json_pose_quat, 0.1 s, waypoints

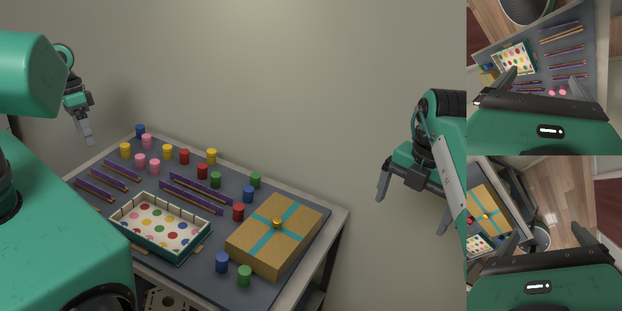R 647 -301 316, 0 0 -100, 0 -100 0, 110. L 417 456 204, -1 -36 -93, 29 89 -35, 110. Base. Camera -39 -472 858, 61 55 -58, 70 -72 5
{"right": {"position": [0.647, -0.301, 0.316], "rotation": [0.001, 1.000, 0.000, -0.001], "gripper": 0.110}, "left": {"position": [0.417, 0.456, 0.204], "rotation": [0.024, 0.144, 0.973, -0.181], "gripper": 0.110}, "base": [0.000, 0.000, 0.000]}

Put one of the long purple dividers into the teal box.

{"right": {"position": [0.646, -0.300, 0.316]}, "left": {"position": [0.444, 0.415, 0.182], "rotation": [0.035, 0.205, 0.955, -0.211]}}
